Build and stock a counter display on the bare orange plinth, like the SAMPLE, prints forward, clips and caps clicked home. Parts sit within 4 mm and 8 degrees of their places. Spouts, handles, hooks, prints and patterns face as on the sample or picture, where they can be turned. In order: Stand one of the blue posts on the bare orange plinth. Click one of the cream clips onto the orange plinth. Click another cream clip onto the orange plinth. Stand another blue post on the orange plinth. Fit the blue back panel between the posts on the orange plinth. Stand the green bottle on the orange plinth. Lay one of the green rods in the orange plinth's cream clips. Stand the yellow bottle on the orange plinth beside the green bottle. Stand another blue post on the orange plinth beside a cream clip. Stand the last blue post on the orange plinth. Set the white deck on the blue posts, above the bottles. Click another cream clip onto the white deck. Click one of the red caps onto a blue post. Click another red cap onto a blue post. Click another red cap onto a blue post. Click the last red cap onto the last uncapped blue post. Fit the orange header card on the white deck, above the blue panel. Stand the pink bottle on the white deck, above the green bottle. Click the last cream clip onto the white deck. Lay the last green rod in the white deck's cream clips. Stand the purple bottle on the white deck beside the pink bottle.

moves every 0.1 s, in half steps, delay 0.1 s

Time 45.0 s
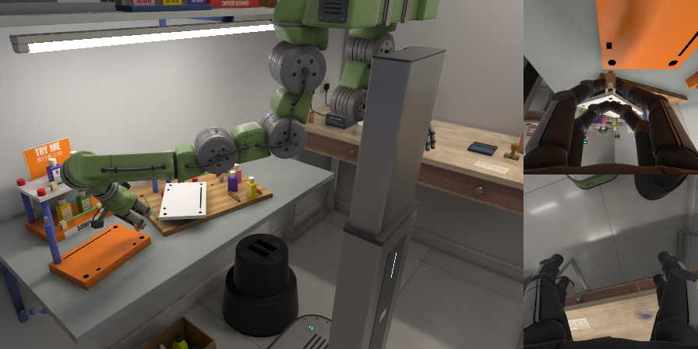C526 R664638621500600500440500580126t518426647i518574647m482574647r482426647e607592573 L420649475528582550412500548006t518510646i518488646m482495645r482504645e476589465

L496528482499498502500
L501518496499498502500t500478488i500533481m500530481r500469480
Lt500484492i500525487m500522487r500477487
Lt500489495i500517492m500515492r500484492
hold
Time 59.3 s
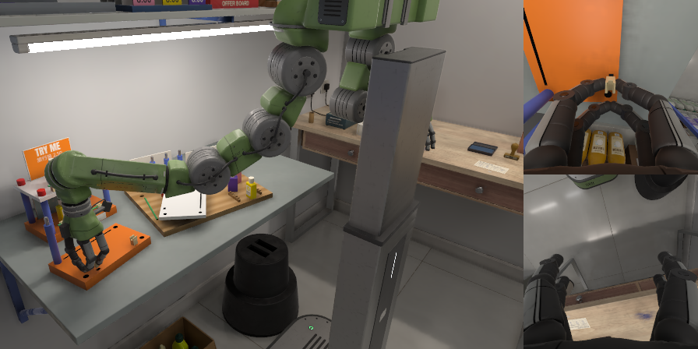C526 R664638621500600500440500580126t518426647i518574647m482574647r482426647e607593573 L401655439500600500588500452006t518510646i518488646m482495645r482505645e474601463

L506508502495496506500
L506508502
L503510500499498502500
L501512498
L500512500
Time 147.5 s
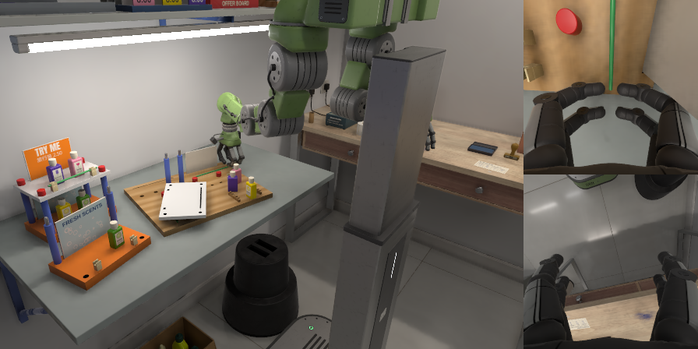C526 R664638622500600500440500580126t518426647i518574647m482574647r482426647e607593573 L475665607500600500436500577014t518515631i518485631m482485631r482515631e503592536

L500504497
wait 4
L502502497
hold
hold
hold
Lt500495500i500505500m500505500r500495500
hold
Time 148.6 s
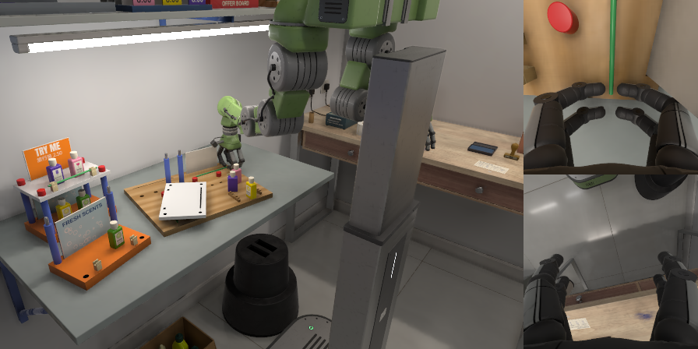C526 R664638622500600500440500580126t518426647i518574647m482574647r482426647e607593573 L475666607499600500436500577012t518514630i518486630m482486631r482514631e503592536

Lm500505500r500495500
L500500497t500497500i500504500m500505500r500495500
Lt500497501i500504501m500505500r500495500
Li500504501m500505500r500495500
Lt500501500i500501500m500501499r500499499
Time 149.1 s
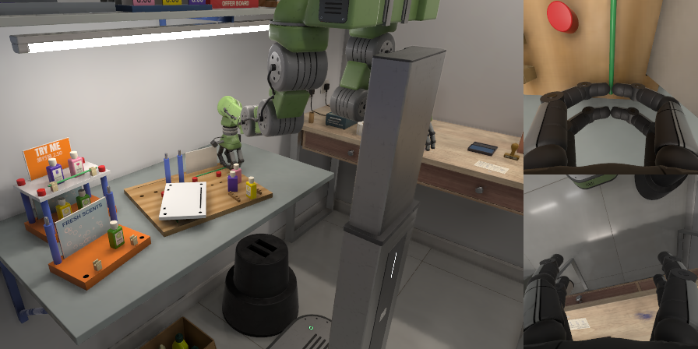C526 R664638622500600500440500580126t518426647i518574647m482574647r482426647e607593573 L475666607499600500436500577001t518508631i518491631m482493631r482507631e503592536

Lt500499498i500503497m500503497r500497497
Lt500498497i500505496m500504496r500496496
Lt500497498m500505497r500495497
L500500497i500504499
hold
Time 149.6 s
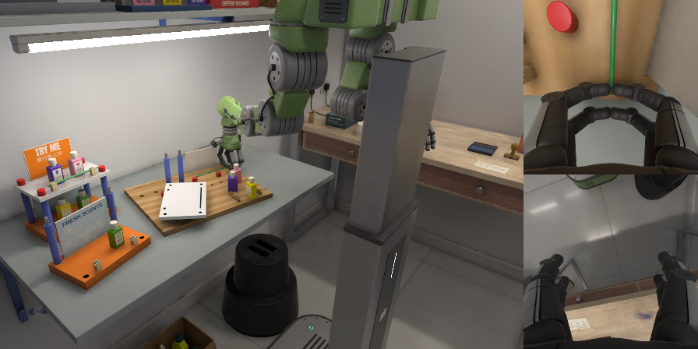C526 R664638622500600500440500580126t518426647i518574647m482574647r482426647e607593573 L475666607500600500436500577000t518509630i518492629m482494629r482506629e503592536

hold
L512498494501504498500i500504498
L525496494501508498500
L532496491500510500500
L534498491500512500500
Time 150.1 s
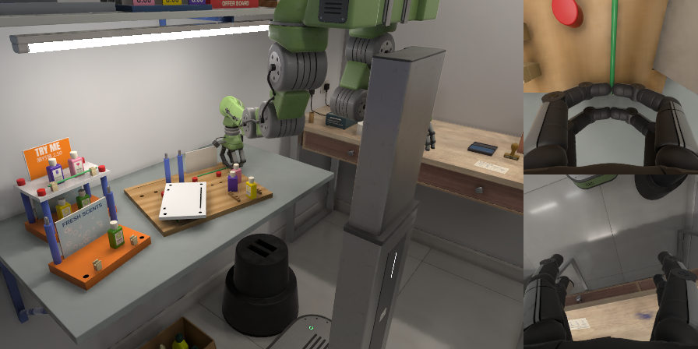C526 R664638622500600500440500580126t518426647i518574647m482574647r482426647e607593573 L479666606500600500439500580000t518509630i518493630m482494630r482506629e505594534

L536496492500514500500
L534498491500514500500
L532500491500512500500
L528502493500510500500
L516500495
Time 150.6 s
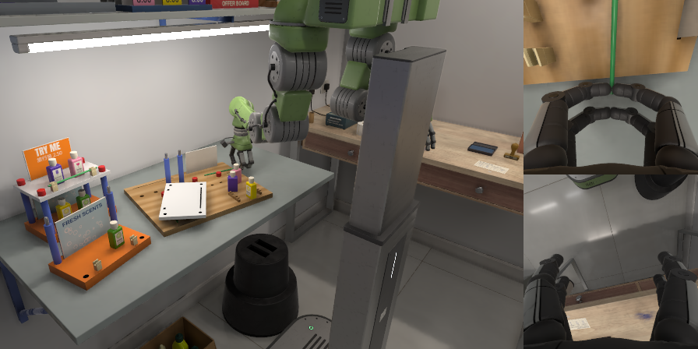C526 R664638622500600500440500580126t518426647i518574647m482574647r482426647e607593573 L487666605500600500449500586000t518509630i518493630m482494630r482506629e510597531

hold
hold
L500500497
Lt500498499i500503498m500503498r500497498
Lt500499500i500501500m500501500r500499500
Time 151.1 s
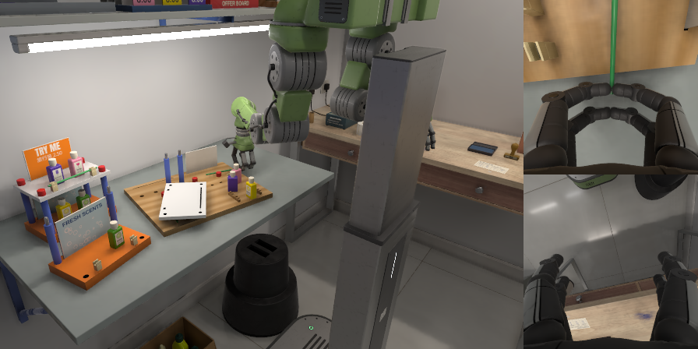C526 R664638622500600500440500580126t518426647i518574647m482574647r482426647e607593573 L488666605500600500449500586000t518509630i518493630m482494630r482506629e510597531

Lt500501500i500499500m500499500r500501500
Lt500502500m500499500r500501500
Lt500503500i500498500m500498500r500502500
Lt500503500i500497500m500497500r500503500
Lt500505500i500494500m500494500r500506500
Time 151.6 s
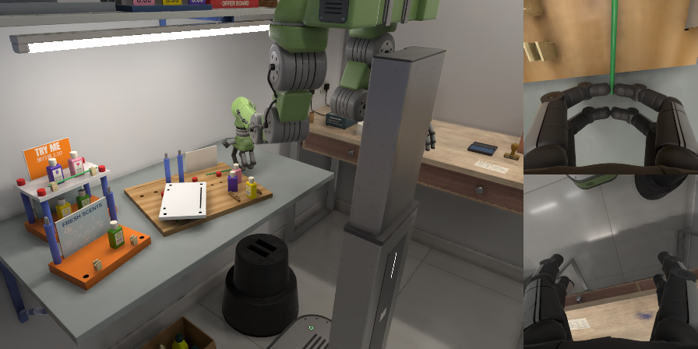C526 R664638622500600500440500580126t518426647i518574647m482574647r482426647e607593573 L488666605500600500449500586005t518511630i518491630m482492630r482508630e510597531

Lt500503500m500494500r500506500
hold
Li500498501m500497501r500503501
hold
Lt500500501
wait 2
L500480497
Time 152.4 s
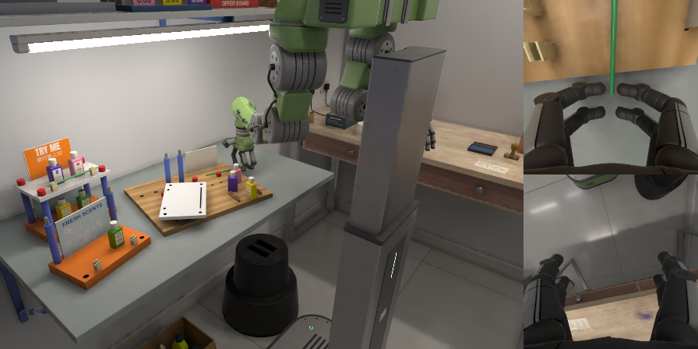C526 R664638622500600500440500580126t518426647i518574647m482574647r482426647e607593573 L488666605500600500449500586013t518515631i518485631m482485631r482515631e510597531

L495464494
L481462488
L466468479
L449474468
L442484461
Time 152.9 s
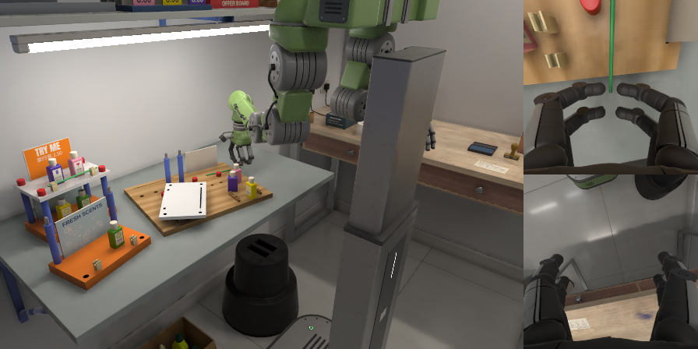C526 R664639622500600500440500580126t518426647i518574647m482574647r482426647e607593573 L483658602500600501449499586013t518515631i518485631m482485631r482515631e508595528

L455498471
L473510482
L489510492
hold
hold
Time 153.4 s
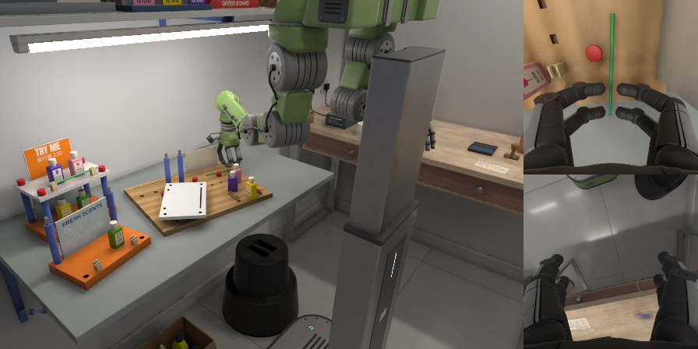C526 R664638622500600500440500580126t518426647i518574647m482574647r482426647e607593573 L474659597500600500449500586013t518515631i518485631m482485631r482515631e505596526

hold
L500512497
L500526497498500499500
L502532497
L502530497
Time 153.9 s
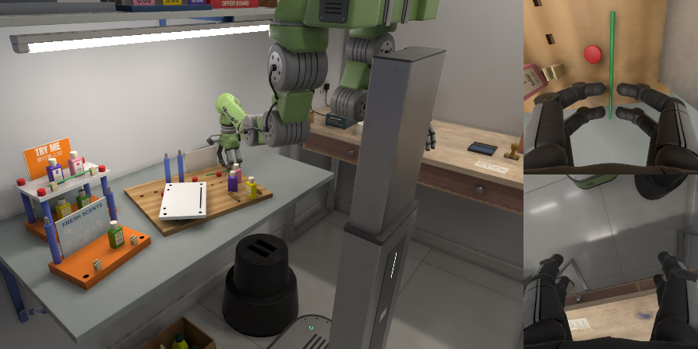C526 R664638622500600500440500580126t518426647i518574647m482574647r482426647e607593573 L474663597500600499449501586013t518515631i518485631m482485631r482515631e505597527

L500518497
L500506497
Lt500501500
hold
Lt500497500i500503500m500503500r500497500
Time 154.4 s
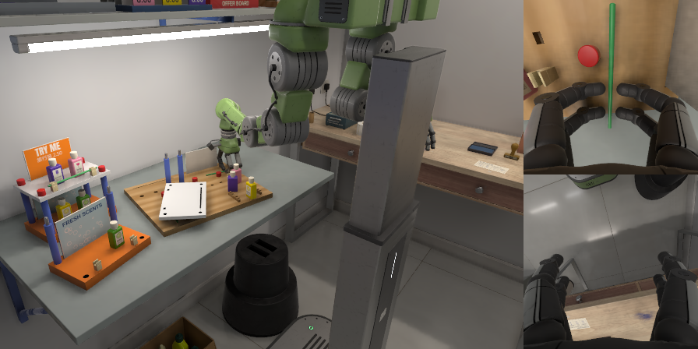C526 R664638622500600500440500580126t518426647i518574647m482574647r482426647e607593573 L474666597500600499449501586013t518515631i518486631m482485631r482515631e505598527

Lt500495500i500505500m500505500r500495500
Li500505500m500505500
Lt500496500i500505500m500505500r500495500
Lt500497500i500505500m500505500r500495500
Lt500497500i500505500m500505500r500495500
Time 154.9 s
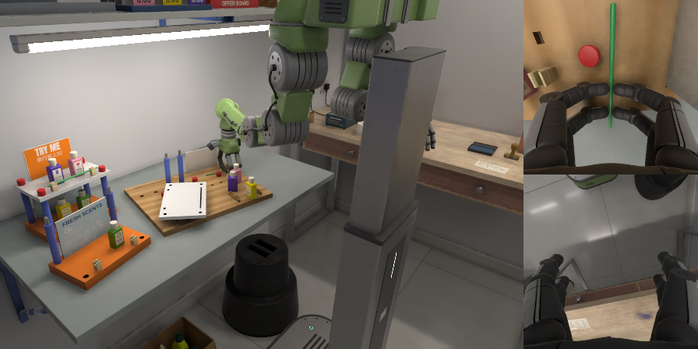C526 R664638622500600500440500580126t518426647i518574647m482574647r482426647e607593573 L474666597500600499449501586002t518509631i518491631m482491631r482509631e505598527

Lt500501499i500501499m500501499r500499499
Lt500499498i500504497m500504497r500496497
Lt500498497i500505496m500505496r500495496
Lr500495497
Lt500498499i500503498m500504498
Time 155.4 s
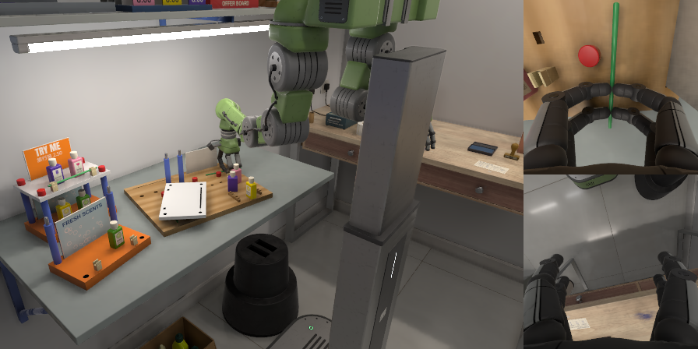C526 R664638622500600500440500580126t518426647i518574647m482574647r482426647e607593573 L474666597500600499449501586000t518509629i518493630m482492630r482509630e505598527

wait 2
L501482496500498500500
L499464492500496500500
L490454477500486500500
L478456456498470499500
L464456428498448499500
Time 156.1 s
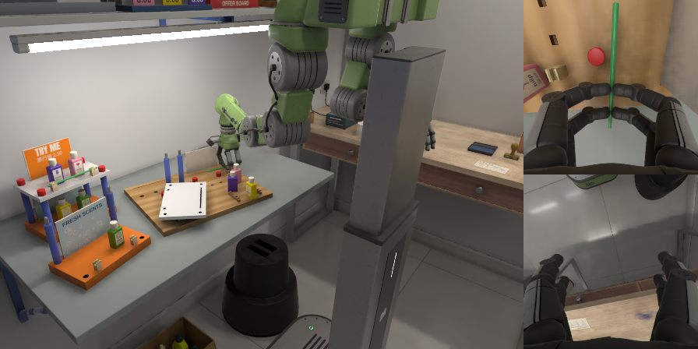C526 R664639622500600500440500580126t518426647i518574647m482574647r482426647e607593573 L473659594500600499443501582000t518509629i518493630m482492630r482509630e505597523

L452458401496430499500
L444464385494420498500
L441468382494416498500
L440472381494412498500
L437476382492412497500
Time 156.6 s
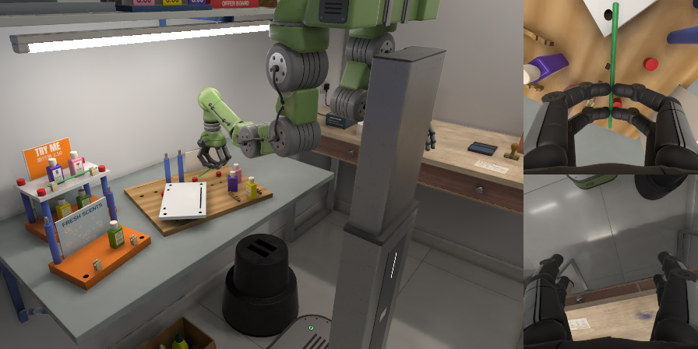C526 R664638621500600500440500580126t518426647i518574647m482574647r482426647e607593573 L460649567503600498404503529000t518509629i518493630m482492630r482509630e504600506

L437478382491414498500
L437478382491414498500
L436480379491414498500
L435482378491414498500
L438482377492414501500
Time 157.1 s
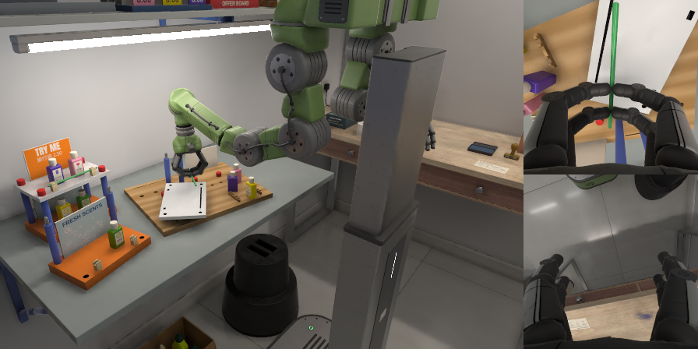C526 R664638622500600500440500580126t518426647i518574647m482574647r482426647e607593573 L443644536508600496413505452000t518509629i518493630m482492630r482509630e500599496

L440480377493414502500
L443482376493414502500
L444482375492414504500
L447484374492416504500
L448486373494414505500
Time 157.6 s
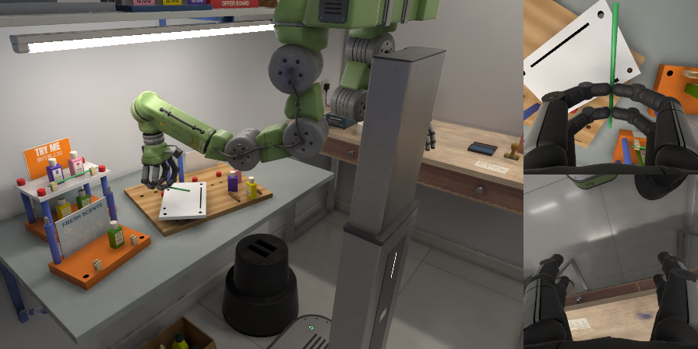C526 R664638621500600500440500580126t518426647i518574647m482574647r482426647e607593573 L428639504508600498473500404000t518509629i518493630m482492630r482509630e494597486

L450490374495412506500
L451494373495410506500
L454502372495410506500
L456510376497410508500
L463524389497418508500
